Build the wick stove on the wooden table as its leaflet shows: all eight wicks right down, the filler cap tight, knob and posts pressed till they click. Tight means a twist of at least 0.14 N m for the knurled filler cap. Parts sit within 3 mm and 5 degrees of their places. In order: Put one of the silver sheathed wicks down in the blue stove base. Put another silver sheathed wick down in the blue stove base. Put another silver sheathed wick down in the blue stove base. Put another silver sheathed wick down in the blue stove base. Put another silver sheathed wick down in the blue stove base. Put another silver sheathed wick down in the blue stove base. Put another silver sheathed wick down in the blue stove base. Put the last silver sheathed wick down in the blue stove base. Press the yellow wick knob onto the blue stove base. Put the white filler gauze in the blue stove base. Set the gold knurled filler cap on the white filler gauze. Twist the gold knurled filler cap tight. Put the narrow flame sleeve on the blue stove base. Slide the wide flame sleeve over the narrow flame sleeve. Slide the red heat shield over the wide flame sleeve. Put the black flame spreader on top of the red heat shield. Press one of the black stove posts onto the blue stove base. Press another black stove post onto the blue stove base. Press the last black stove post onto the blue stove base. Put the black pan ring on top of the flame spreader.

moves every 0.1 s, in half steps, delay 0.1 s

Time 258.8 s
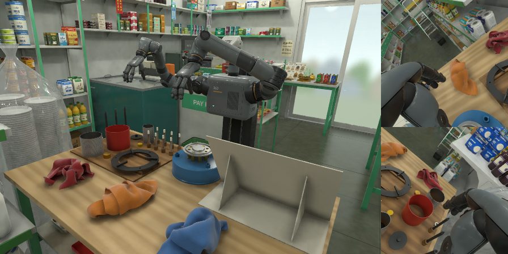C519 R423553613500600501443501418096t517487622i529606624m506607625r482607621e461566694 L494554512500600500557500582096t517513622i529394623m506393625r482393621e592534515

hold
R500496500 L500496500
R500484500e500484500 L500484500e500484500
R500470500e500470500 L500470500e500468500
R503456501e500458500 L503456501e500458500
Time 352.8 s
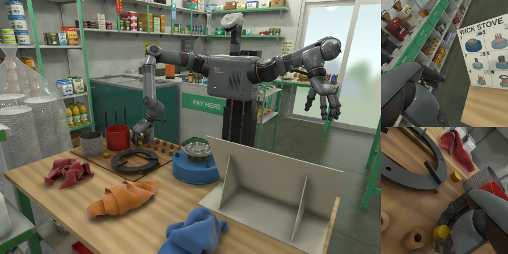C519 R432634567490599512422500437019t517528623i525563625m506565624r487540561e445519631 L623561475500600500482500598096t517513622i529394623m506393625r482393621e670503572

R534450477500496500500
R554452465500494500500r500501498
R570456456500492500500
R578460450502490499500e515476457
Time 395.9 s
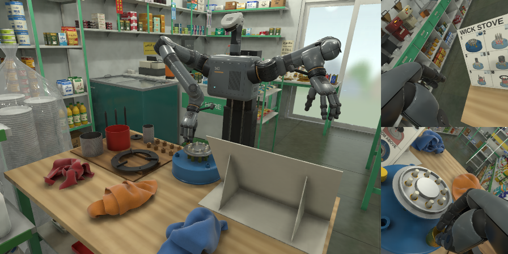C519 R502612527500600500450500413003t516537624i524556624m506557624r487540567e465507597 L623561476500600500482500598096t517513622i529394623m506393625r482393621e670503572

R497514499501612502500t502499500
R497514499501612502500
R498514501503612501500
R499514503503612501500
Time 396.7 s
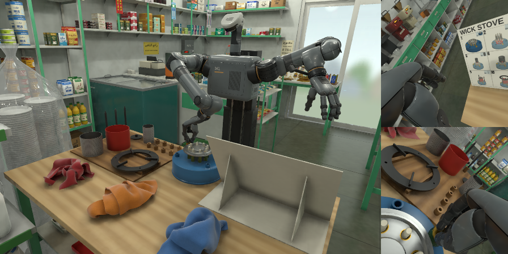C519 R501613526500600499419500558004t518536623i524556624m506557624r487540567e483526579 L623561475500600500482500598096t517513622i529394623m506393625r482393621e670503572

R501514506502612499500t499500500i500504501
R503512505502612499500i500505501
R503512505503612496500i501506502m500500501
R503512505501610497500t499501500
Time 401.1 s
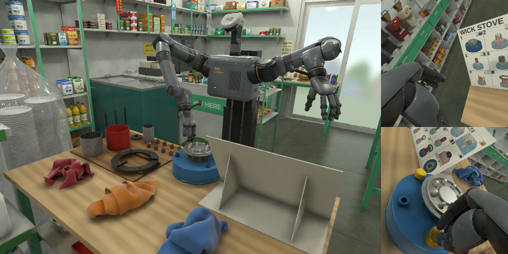C519 R501611527500600500522500402004t517537623i524557624m506557625r487540567e462502603 L623561475500600500482500598096t517513622i529394623m506393625r482393621e670503572

R500512500500516500500e527482478
R500506500500526500500e511496490
R500504500500530500500
R499504498500532500500i500502501
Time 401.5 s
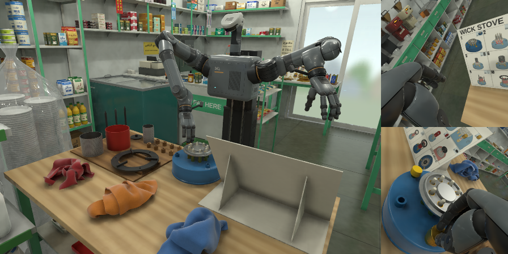C519 R501613527500600500510500400004t517536623i524556624m506557624r487540567e466500600 L624561475500600500482500598096t517513622i529394623m506393625r482393621e670503572

R496504497500532500500t500502500
R497504499500530500500
R499504498500532500500
R501504497501558502500t501503500i500503501
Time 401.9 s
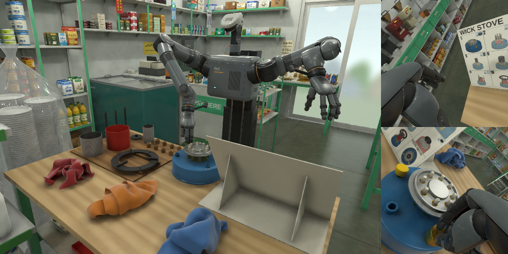C519 R501613527501600500487500401004t516536624i524556624m506557624r487540567e464504601 L623561475500600500482500598096t517513622i529394623m506393625r482393621e670503572

R500504496501590502500e528522456
R500504496498608501500m500501500
R500506496499612503500
R500506496501610502500i500503501m500501500
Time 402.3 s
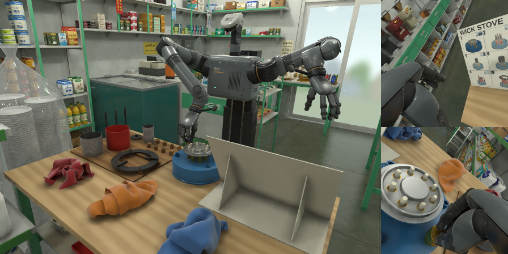C519 R501613527501600500428501430005t516535624i524556624m506557625r487540567e468508593 L623561475500600500482500598096t517513622i529394623m506393625r482393621e670503572

R498506496501610502500t502504499m500499500
R498506496501612502500m500499500
R496506497501612502500t502504499
R495506498501612502500i500504501
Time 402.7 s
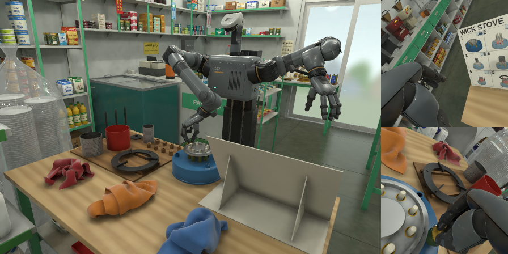C519 R502613526501600500400501506003t516537624i524556624m506557625r487540567e478518583 L624561475500600500482500598096t517513622i529394623m506393625r482393621e670503572

R496506500501612502500t502503499
R496504500501612502500i500505501
R496504502501610502500
R495504504500610500500t501500500i500504502
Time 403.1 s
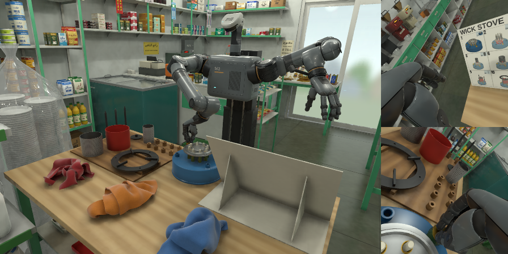C519 R501613526500600500438500578001t518539623i524557624m506557625r487540567e484530578 L623561475500600500482500598096t517513622i529394623m506393625r482393621e670503572

R497504504500610500500
R497504504502612499500t499498501
R497506504502610499500
R497506504502574499500t498498500
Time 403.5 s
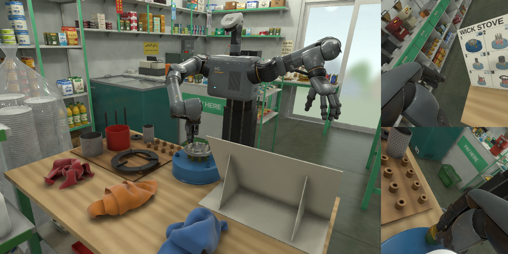C519 R501613526500600499515501599002t518538623i524556625m506557625r487540567e483540579 L623561475500600500482500598096t517513622i529394623m506393625r482393621e670503572

R500504504502530499500t499499500
Ri501506501
hold
R499504503i501507501
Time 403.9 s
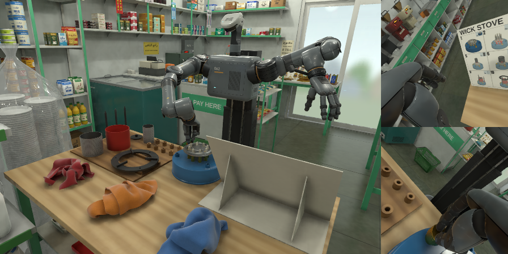C519 R501613526500600500537500593003t517537624i524556625m506557625r487540567e479543581 L623561475500600500482500598096t517513622i529394623m506393625r482393621e670503572

hold
R499498503
R499494503500490500500
R499494503500450500500
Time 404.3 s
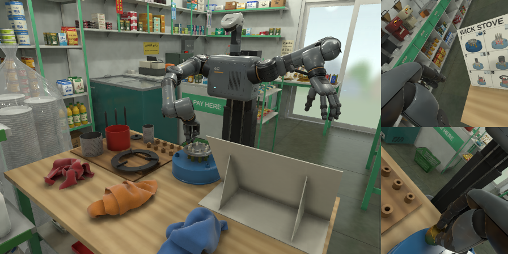C519 R501613526500600500536500593006t517537624i525561625m506557625r487540567e479543581 L623561475500600500482500598096t517513622i529394623m506393625r482393621e670503572

R501498502500410500500i500497499
R504500500501394502500i500495499
R503498501501392502500e518450487
R501498502501390502500
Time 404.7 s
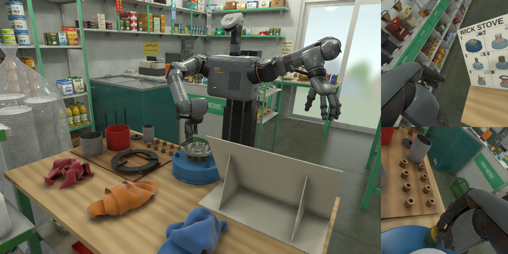C519 R501612526500600500472500596004t517537624i525559625m506557625r487540567e484538578 L623561475500600500482500598096t517513622i529394623m506393625r482393621e670503572

R498498501500390500500
R499500503500390500500
R501500502500392500500
R503498501500392500500
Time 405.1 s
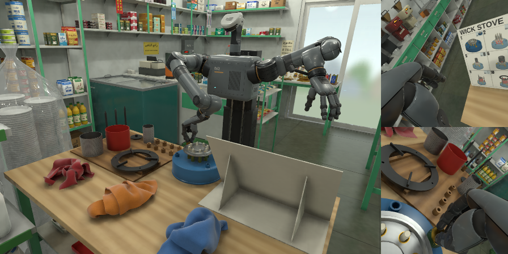C519 R501612526500600500409500542004t517537624i524557625m506557625r487540567e483526579 L623561475500600500482500598096t517513622i529394623m506393625r482393621e670503572

R501498502500392500500
R499500503500392500500
R499500503499392498500
R499498503499392498500
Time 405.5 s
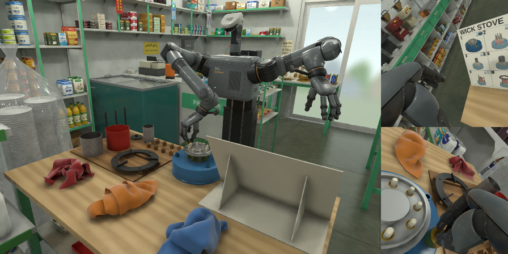C519 R501612526500600500408500461004t517537624i524557625m506557625r487540567e475514585 L623561475500600500482500598096t517513622i529394623m506393625r482393621e670503572

R499498503500394500500
R498500501500392500500e457472558
R498500501499398498500
R498498501499428498500
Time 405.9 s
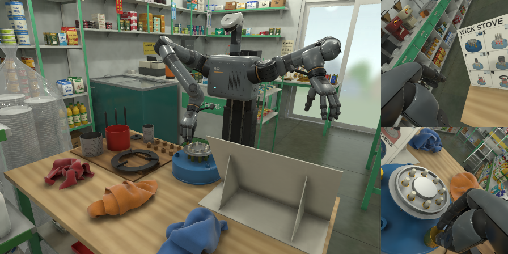C519 R501612527499600501466500406004t517537624i524557625m506557625r487540567e465507597 L623561475500600500482500598096t517513622i529394623m506393625r482393621e670503572

R497500499501456497500
R497502499501466497500
R499500498499468498500
R500500500502468499500e522472490
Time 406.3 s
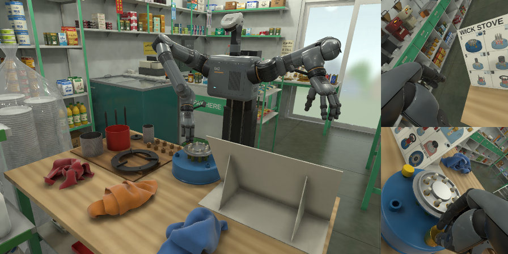C519 R501612527500600500503500400004t517537624i524557625m506557625r487540567e462504603 L623561475500600500482500598096t517513622i529394623m506393625r482393621e670503572

R499502503502468499500
R497504499499476498500
R499514498e495514498
R498514501500510500500e499510494
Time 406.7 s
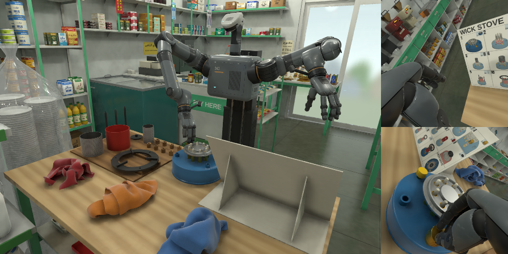C519 R501612527500600500522500403004t517536624i524557625m506557625r487540567e465500601 L623561475500600500482500598096t517513622i529394623m506393625r482393621e670503572

R499514503501524502500e496514495
R499512498500532500500e486524502
R497512499500536500500t502500500
R496512497500536500500
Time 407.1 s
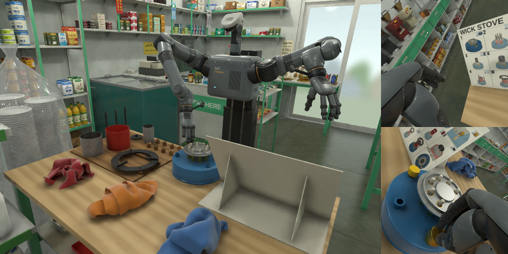C519 R502613527500600500505500400004t515537623i524557625m506557625r487540567e464502601 L624561476500600500482500598096t517513622i529394623m506393625r482393621e670503572

R496512497500538500500
R499512498501552502500t502500500
R499512498499580503500
R501512497499602503500t502501500e536530445
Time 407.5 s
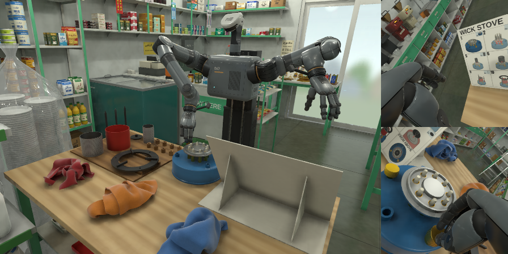C519 R501613527501600501469501405004t516536623i524557624m506557625r487540567e463506600 L623561476500600500482500598096t517513622i529394623m506393625r482393621e670503572

R500512496499610503500e546532438
R500512496499612503500e551542438
R498512496501612502500e550550443
R499512498501610502500
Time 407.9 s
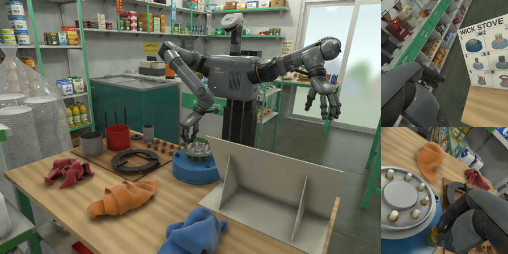C519 R501613527501600500409501458004t516536623i524557624m506557625r487540567e471513589 L624561476500600500482500598096t517513622i529394623m506393625r482393621e670503572

R499512498499610503500t503502500e548550457
R499512498499610503500e545554463
R498512496501610502500e537558471
R496512497503612501500
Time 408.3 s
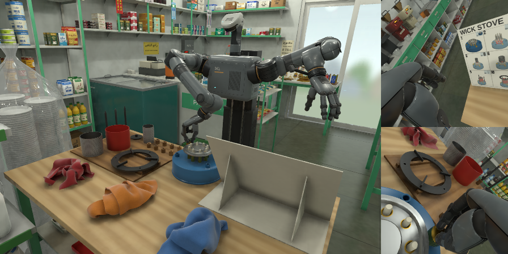C519 R501613526500600500408501538003t517537623i524557625m506557625r487540567e481523580 L624561476500600500482500598096t517513622i529394623m506393625r482393621e670503572

R497512499501612502500
R498512501501610502500
R496510502502610499500t501499501
R497510504502610499500
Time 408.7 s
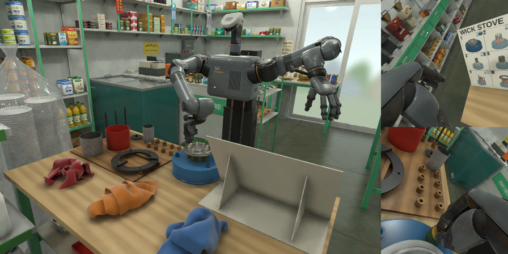C519 R501613526500600500466500594002t518538623i524557624m506557625r487540567e485535577 L623561475500600500482500598096t517513622i529394623m506393625r482393621e670503572

R497510504501612502500i500501501
R495510503503590501500
R495510503502546499500t501498500
R495510503502514499500
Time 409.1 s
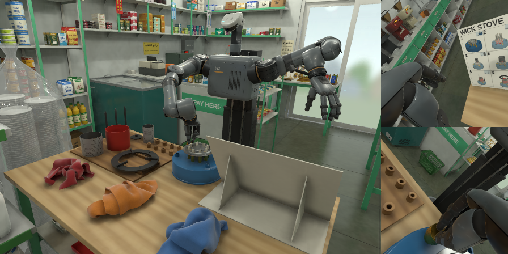C519 R501613526500600499535500593002t517538624i524556625m506557625r487540567e480543581 L623561475500600500482500598096t517513622i529394623m506393625r482393621e670503572

hold
Rt500499500i500503500
R496506502501500502500t499499500
R496500502t499500500
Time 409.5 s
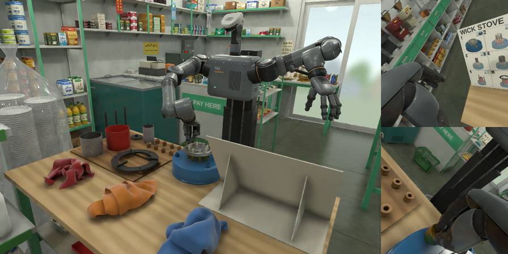C519 R501613526501600500538500593004t518536624i524556624m506557625r487540567e479543581 L624561475500600500482500598096t517513622i529394623m506393625r482393621e670503572

R496494502501480502500i500503501
R499494503501436502500t499501500
R503498501500402500500i500499500
R503500501500392500500
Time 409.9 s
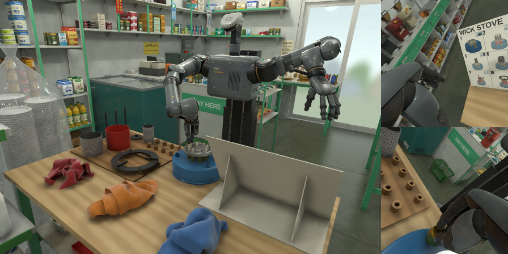C519 R500612526500600500506500600005t517536624i525559625m506557625r487540567e482541580 L623561475500600500482500598096t517513622i529394623m506393625r482393621e670503572

R501500502499392503500
R499498503498390501500
R498498501500390500500
R500500500500392500500
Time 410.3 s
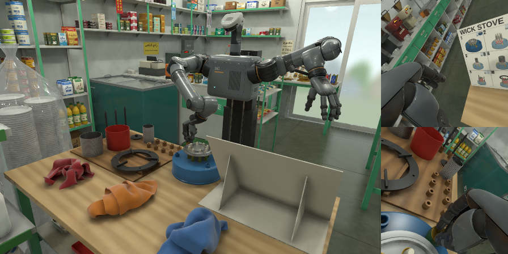C519 R501612526501600500430501571004t517537624i524557625m506557625r487540567e483532578 L623561475500600500482500598096t517513622i529394623m506393625r482393621e670503572

R503500501500392500500
R501498502500392500500
R501498502500392500500
R499500503500392500500
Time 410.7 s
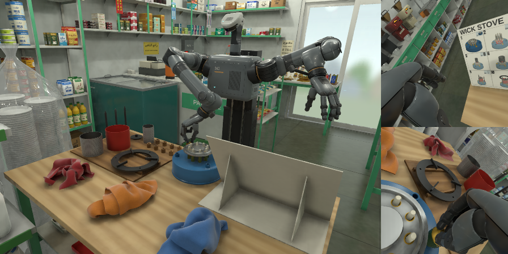C519 R501612526500600500400500496004t517537624i524557625m506557625r487540567e478520582 L623561475500600500482500598096t517513622i529394623m506393625r482393621e670503572

R499500503500394500500e460452546
R499498503499392498500
R501498502499392498500
R499500503499392498500
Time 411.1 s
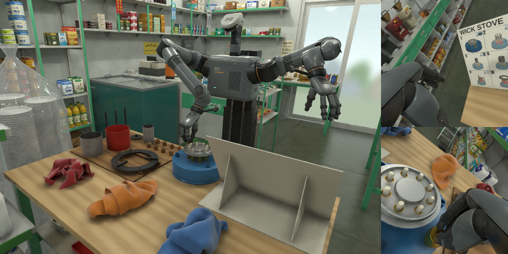C519 R501612526500600501436500423004t517537624i524557625m506557625r487540567e469510592 L623561475500600500482500598096t517513622i529394623m506393625r482393621e670503572

R496500502499406498500e468478548
R497500499499436498500
R499500498500458500500
R499502498502466499500
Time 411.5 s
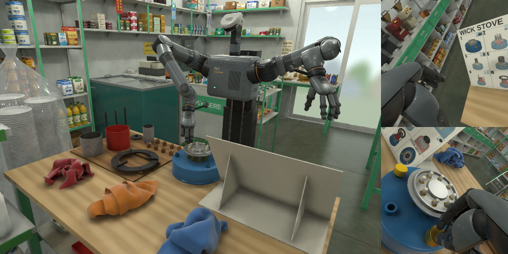C519 R501612527499600500492500400004t517537624i524557625m506557625r487540567e462505601 L623561475500600500482500598096t517513622i529394623m506393625r482393621e670503572

R500500500501468497500
R499502503501466497500e519474493
R496504502500470500500
R496508495498484501500
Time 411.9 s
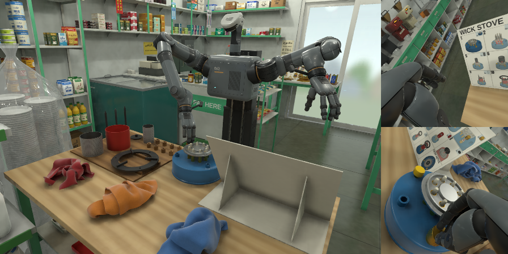C519 R501613527500600501519501402004t517537624i524557625m506557625r487540567e464501602 L623561475500600500482500598096t517513622i529394623m506393625r482393621e670503572

R500516500499500498500e496514495
R499516503502518499500e492518497
R497516499502532499500e485530501
R496514497500538500500t502501499e480534505
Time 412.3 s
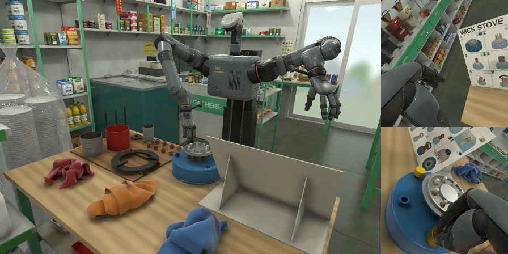C519 R502613527500600500514500401004t515535624i524556624m506556624r487540567e465501601 L623561476500600500482500598096t517513622i529394623m506393625r482393621e670503572

R495514498501540502500t502503499
R495514498501540502500t503503499
R495512498501550502500t503504499i500502501m500501501
R496514500501578502500t503505499m500502501
